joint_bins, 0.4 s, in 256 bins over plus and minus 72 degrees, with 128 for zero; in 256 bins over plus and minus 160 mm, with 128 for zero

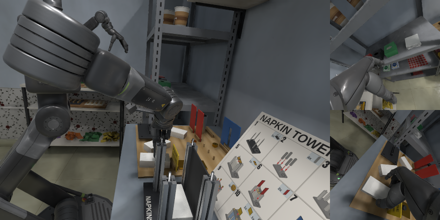R joints 64 92 -89 117 108 -44 -57, 297 -349 70, -3 -7 -100, 38 92 -7, 45, tips 15 6 125, 15 88 126, 6 44 74, -10 40 66, -22 39 59. L joints -7 89 50 116 91 -95 25, 339 426 400, 0 0 -100, -100 0 0, 96, tips 15 12 123, 21 -106 124, 4 -106 125, -13 -107 122, -28 -104 102. Torso joints 338. Base. Camera 39 -859 399, 46 83 -30, 88 -46 9

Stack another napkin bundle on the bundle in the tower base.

126 127 127 127 128 130 125 119 128 128 128 128 128 128 128 128 128 128 128 128 128 128 128 128 128 128 128 128 128 128 255 128 128 128 128 128 128 128 128 128 128 128 128 128 128 128 128 128 128 128
